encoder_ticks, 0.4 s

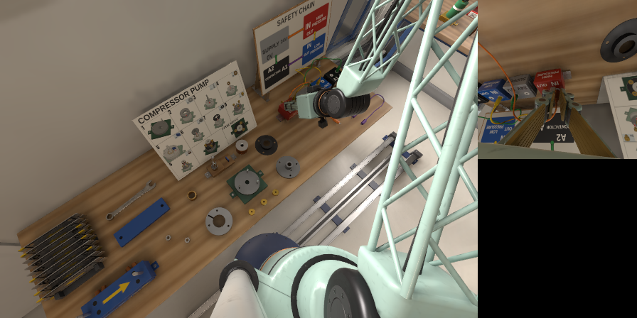R joints -14 52 138 -28 -48 -2, 656 273 87, 42 46 -78, -68 73 6, 12. Torso joints 294. Base. Camera 33 234 840, 37 17 -92, 41 -91 0
1892,2645,3622,1731,1504,2023,12,294,0,0,2048

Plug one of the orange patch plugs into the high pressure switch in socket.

1890,2667,3609,1732,1504,2021,0,294,0,0,2048
